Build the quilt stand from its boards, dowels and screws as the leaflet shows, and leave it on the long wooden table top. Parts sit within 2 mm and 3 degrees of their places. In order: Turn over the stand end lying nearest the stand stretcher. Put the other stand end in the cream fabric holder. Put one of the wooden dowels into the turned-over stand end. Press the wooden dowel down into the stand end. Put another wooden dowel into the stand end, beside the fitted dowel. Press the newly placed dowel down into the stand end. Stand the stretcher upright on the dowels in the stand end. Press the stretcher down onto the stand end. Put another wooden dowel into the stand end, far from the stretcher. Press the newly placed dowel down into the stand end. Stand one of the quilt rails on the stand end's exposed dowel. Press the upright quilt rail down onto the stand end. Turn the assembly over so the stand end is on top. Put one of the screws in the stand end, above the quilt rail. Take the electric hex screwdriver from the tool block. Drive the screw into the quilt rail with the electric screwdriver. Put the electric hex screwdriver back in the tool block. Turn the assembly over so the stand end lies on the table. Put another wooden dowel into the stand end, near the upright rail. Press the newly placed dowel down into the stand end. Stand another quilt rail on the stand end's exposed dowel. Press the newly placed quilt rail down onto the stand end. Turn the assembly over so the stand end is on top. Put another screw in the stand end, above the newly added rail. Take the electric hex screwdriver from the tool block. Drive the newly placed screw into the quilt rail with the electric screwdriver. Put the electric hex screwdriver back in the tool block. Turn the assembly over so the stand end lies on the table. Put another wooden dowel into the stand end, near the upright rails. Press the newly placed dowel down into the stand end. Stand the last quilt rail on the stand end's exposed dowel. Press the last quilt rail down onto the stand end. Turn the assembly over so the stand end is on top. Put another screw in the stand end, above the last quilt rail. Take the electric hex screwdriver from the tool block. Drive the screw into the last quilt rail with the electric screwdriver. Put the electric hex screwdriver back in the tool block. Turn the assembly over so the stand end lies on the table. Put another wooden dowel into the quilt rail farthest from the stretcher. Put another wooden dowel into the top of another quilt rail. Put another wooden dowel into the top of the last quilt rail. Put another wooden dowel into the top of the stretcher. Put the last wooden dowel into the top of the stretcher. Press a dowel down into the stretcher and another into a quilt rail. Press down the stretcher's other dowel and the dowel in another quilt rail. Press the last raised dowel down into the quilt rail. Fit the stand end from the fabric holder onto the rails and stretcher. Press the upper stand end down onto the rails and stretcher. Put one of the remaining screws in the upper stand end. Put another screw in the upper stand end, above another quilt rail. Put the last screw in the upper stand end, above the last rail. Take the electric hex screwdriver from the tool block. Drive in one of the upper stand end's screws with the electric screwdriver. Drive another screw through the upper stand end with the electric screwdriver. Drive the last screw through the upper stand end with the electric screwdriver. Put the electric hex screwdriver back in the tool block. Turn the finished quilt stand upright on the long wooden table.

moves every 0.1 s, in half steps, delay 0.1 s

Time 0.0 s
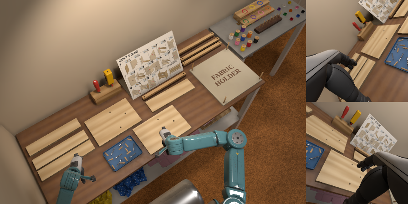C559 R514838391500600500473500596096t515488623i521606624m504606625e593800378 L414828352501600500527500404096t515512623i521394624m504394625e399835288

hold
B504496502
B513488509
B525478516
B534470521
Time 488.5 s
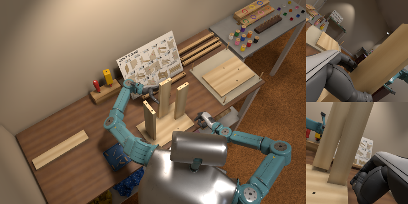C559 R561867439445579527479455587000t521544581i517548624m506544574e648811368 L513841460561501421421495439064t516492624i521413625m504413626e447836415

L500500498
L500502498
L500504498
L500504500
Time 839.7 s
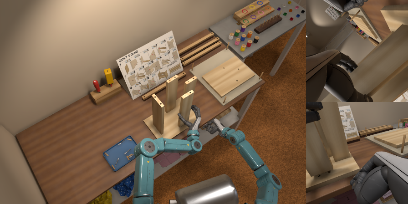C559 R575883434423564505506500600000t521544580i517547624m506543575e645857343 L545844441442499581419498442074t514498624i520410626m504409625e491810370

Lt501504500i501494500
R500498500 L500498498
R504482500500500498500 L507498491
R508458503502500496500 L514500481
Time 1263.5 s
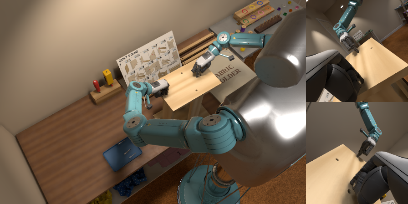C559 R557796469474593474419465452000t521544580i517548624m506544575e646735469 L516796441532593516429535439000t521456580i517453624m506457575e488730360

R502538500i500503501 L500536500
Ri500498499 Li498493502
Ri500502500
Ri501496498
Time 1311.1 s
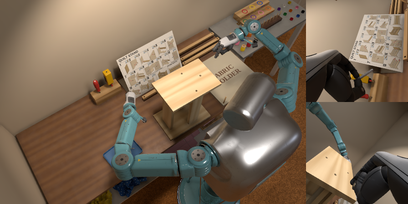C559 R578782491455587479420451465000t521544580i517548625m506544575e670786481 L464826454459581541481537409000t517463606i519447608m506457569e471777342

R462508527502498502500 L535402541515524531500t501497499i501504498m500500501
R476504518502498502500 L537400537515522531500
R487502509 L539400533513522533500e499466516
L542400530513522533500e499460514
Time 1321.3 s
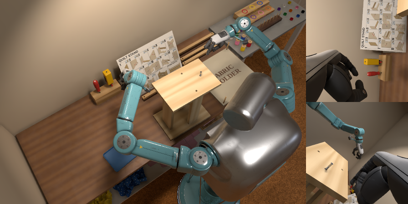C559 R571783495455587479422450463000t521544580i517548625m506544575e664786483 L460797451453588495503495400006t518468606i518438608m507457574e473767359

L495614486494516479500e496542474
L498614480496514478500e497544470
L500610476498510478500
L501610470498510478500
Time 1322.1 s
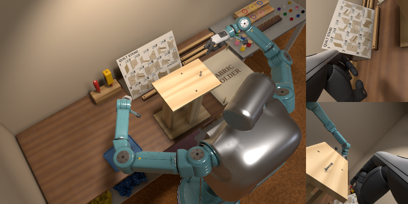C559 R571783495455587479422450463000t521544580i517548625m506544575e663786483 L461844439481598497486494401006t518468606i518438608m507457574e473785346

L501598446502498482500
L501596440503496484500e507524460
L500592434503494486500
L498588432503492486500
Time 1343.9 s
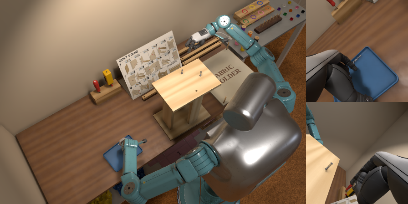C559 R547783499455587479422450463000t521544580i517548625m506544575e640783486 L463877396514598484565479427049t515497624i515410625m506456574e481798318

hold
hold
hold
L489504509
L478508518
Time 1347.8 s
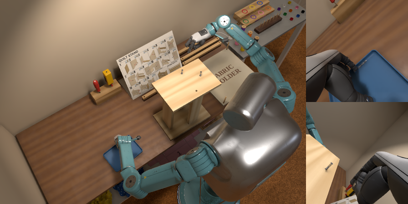C559 R547783499455587479422450463000t521544580i517548625m506544575e640783486 L455885403514598485565479427050t515497624i515408626m506456574e483805328

L509506491i500502500
L511508489i500503500
L513508487i500504500
L515508485i500504500
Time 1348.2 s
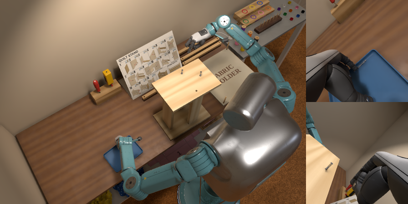C559 R547783499455587479422450463000t521544580i517548625m506544575e640783486 L456885402514598485565480427050t515497624i515407625m506456574e483805326

L517506483i500505500
L520506482
L520506482
L520506482i501503500
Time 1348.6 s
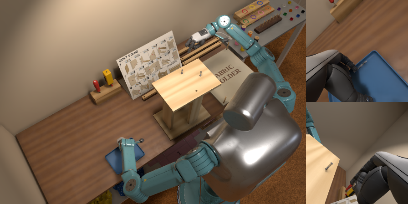C559 R547783499455587479422450463000t521544580i517548625m506544575e640783486 L460886399514598485565480427049t515497624i514410625m506456574e483804322

L519504484
L513504489
L506500495i501501500
L500488498
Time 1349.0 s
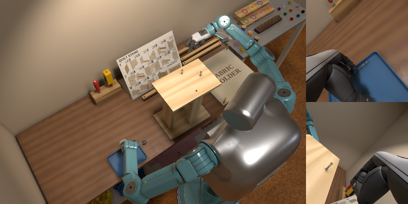C559 R547783499455587479422450463000t521544580i517548625m506544575e640783486 L462886397514598485565480427048t515497624i515411625m506456574e483803320

L498474502i500500501
L496462504i500499500
L498460504i500498500
L498474502
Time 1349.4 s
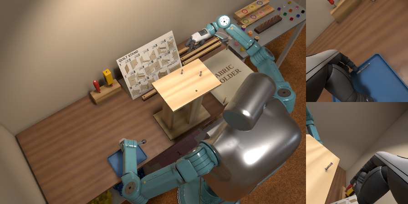C559 R547783499455587479422450463000t521544580i517548625m506544575e640783486 L462880397514598484565479427048t515497624i516411625m506456574e482800319

hold
L500500500
hold
hold
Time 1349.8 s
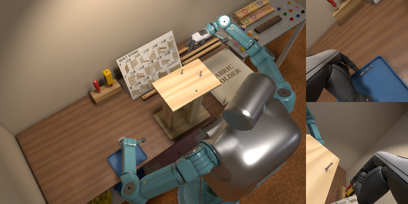C559 R547783499455587479422450463000t521544580i517548625m506544575e640783486 L462878397514598484565479427049t515497624i516410625m506456574e482799319

hold
hold
hold
hold
L493506487500504500500
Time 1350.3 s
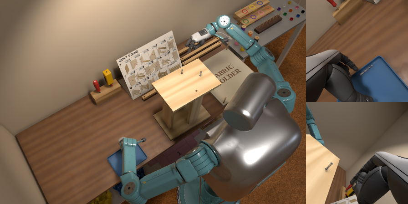C559 R547783499455587479422450463000t521544580i517548625m506544575e640783486 L462878397514598484565479427049t515497624i516410625m506456574e482799319

L486510475500510500500
L483514468500512500500
L482516470500512502500
L487522483500508502500
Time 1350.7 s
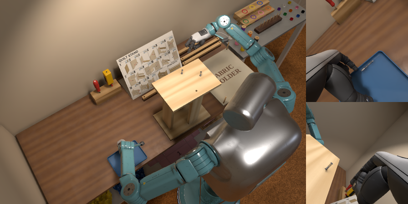C559 R547783499455587479422450463000t521544580i517548625m506544575e640783486 L459880392513598484560479423049t515497624i516410625m506456574e482797316

L495528494
L498526502
L496520506
L491510515
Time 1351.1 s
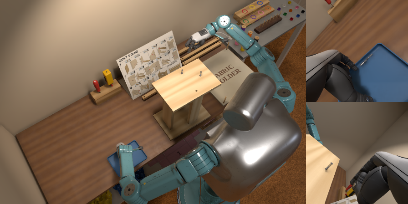C559 R547783499455587479422450463000t521544580i517548625m506544575e640783486 L458886391512598483558479421049t515497624i516410625m506456574e482799317

L482504521
L480500522
L478498522i499499500
L478500522
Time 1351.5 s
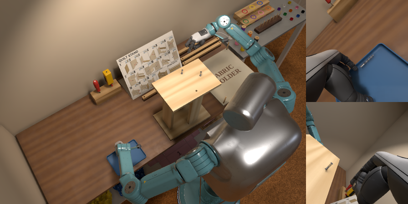C559 R547783499455587479422450463000t521544580i517548625m506544575e640783486 L454886395512598483558479421049t515497624i516410625m506456574e482802322

L478500520
L482500519
L485500515500500500500
L491500509
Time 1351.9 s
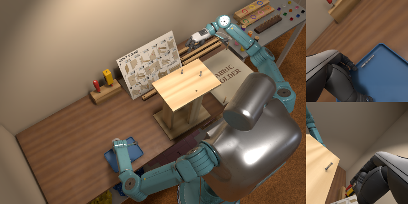C559 R547783499455587479422450463000t521544580i517548625m506544575e640783486 L450886399512598483558479421049t515497624i515410625m506456574e482804326

L498498504
L502492498
L506484499
L514482505
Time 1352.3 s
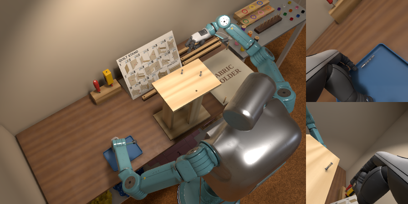C559 R547783499455587479422450463000t521544580i517548625m506544575e640783486 L450885400512598483558479421049t515497624i515410625m506456574e482803326

L523484516
L524494520
L521502518
L511504509
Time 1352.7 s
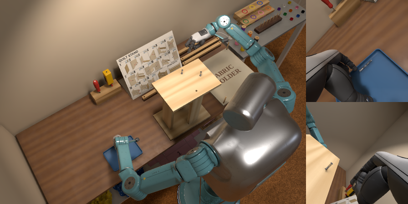C559 R547783499455587479422450463000t521544580i517548625m506544575e640783486 L454882403512598483558479421049t515497624i515409625m506456574e482804327

hold
hold
L504508504
L505514506500502500500
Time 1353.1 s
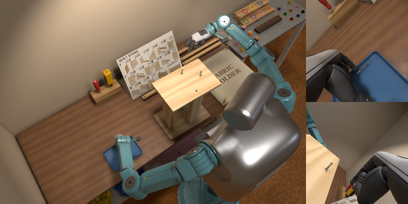C559 R547783499455587479422450463000t521544580i517548625m506544575e640783486 L455883403512598483558479421049t515497624i515409625m506456574e482804327

L506514504
L502510502
L500506498
hold
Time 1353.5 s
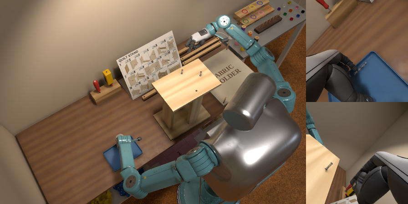C559 R547783499455587479422450463000t521544580i517548625m506544575e640783486 L456886404512598483557479421049t515497624i515409625m506456574e483806328

L503500494
L505500492
L507500491
L507500489
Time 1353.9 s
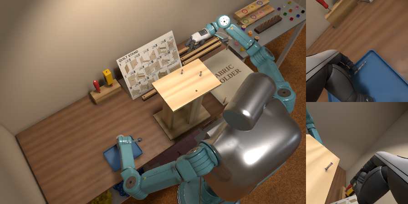C559 R547783499455587479422450463000t521544580i517548625m506544575e640783486 L457886402512598483558479421049t515497624i515409625m506456574e483805327

L509500489
L509500489
L507500493
hold
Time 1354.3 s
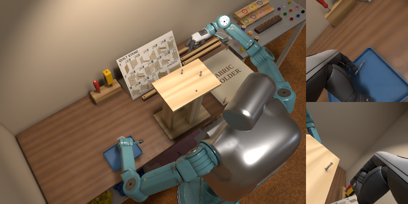C559 R547783499455587479422450463000t521544580i517548625m506544575e640783486 L459886400512598483558479421049t515497624i515409625m506456574e483804324

L500500500
hold
hold
L502500498
L504500496
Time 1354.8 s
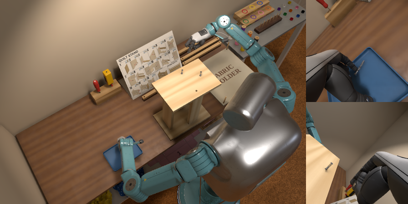C559 R547783499455587479422450463000t521544580i517548625m506544575e640783486 L459886400512598483558479421049t515497624i515409625m506456574e483804324

L510500495
L515500491
L519500490502500498500
L519500490
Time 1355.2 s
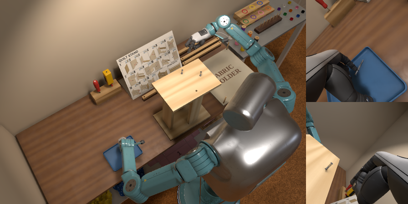C559 R547783499455587479422450463000t521544580i517548625m506544575e640783486 L461886399512598483557479421049t515497624i515409625m506456574e483804322

L517502491500500500500
L511500493
L504498498
L498492500
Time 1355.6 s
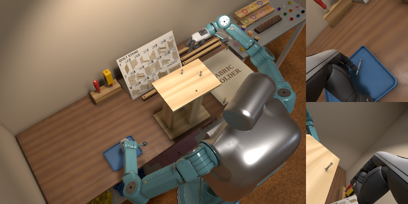C559 R547783499455587479422450463000t521544580i517548625m506544575e640783486 L464885397512598484558480421049t515497624i515409625m506456574e483803320

L496482502e492486501
L496474502
L496466502
L496466502
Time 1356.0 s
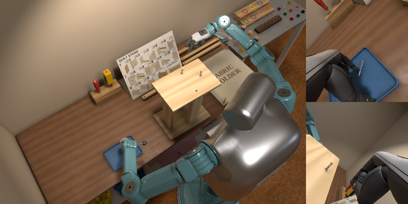C559 R547783499455587479422450463000t521544580i517548625m506544575e640783486 L463881398512598484557480421049t515497624i515409625m506456574e482800320

L498476502
hold
L500500500
hold
